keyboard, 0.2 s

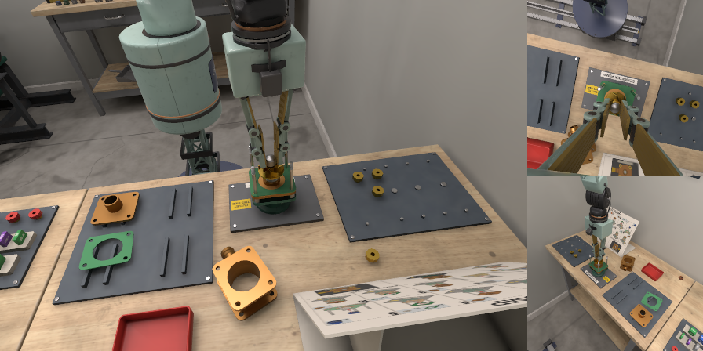R -14 407 469, 0 100 0, 98 0 20, 23. Camera 563, -5 71 70, 100 7 0

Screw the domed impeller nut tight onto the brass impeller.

> e13 x10
